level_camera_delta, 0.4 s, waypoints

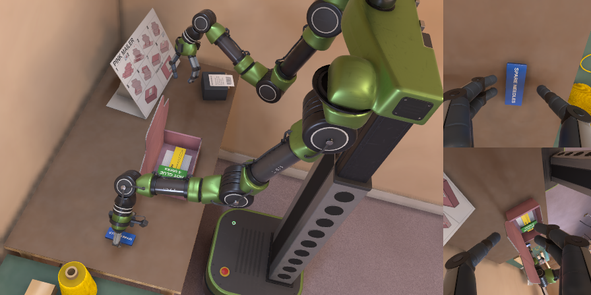R 8 1102 1179, 1 88 -47, 85 -26 -46, 55, tips 0 -36 145, 12 36 146, -12 36 147. L -150 1321 606, 1 100 1, -26 2 -97, 65, tips 0 42 146, 12 -41 146, -12 -40 146. Base. Camera 1372, 11 79 61, 99 -14 0

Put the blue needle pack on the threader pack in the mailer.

R500500500500500500501t500500500i500500500m500500500 L500538499500500500499t500500500i500499500m500500500 B500500500
